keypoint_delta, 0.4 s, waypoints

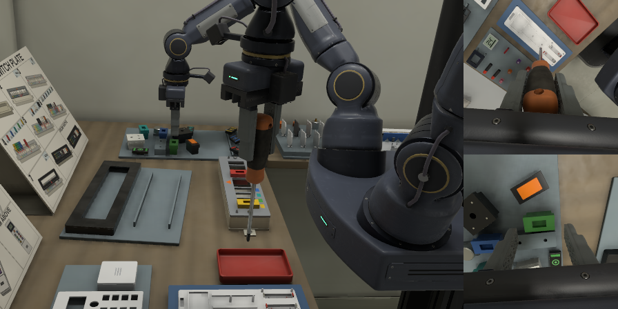R -122 446 1235, 0 100 0, 7 0 -100, 56. L 54 248 627, 0 100 0, 73 -1 69, 33. Base. Camera 529, 3 38 92, 100 -7 0

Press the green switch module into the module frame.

R498501501500500502500501502 L500500500476500477524499522
